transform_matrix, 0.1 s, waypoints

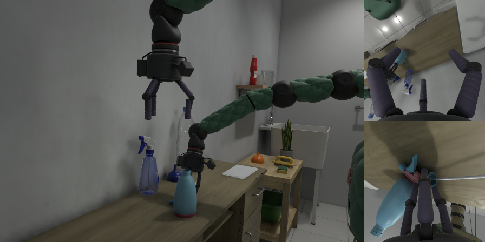R 676 70 28, -10 43 -90, 21 -87 -44, 37. L 579 386 336, 0 0 -100, 0 100 0, 102. Camera 219 910 395, 51 -86 -10, -86 -51 4
right matrix: 0.972 0.215 -0.096 0.676 0.235 -0.872 0.430 0.070 0.009 -0.441 -0.898 0.028; gripper: 0.037
left matrix: -1.000 0.000 -0.002 0.579 0.000 1.000 -0.001 0.386 0.002 -0.001 -1.000 0.336; gripper: 0.102

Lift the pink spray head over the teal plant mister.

right matrix: 0.972 0.211 -0.101 0.676 0.234 -0.873 0.427 0.069 0.002 -0.439 -0.899 0.043; gripper: 0.018
left matrix: -0.995 -0.095 -0.032 0.580 -0.094 0.995 -0.031 0.375 0.035 -0.028 -0.999 0.341; gripper: 0.090
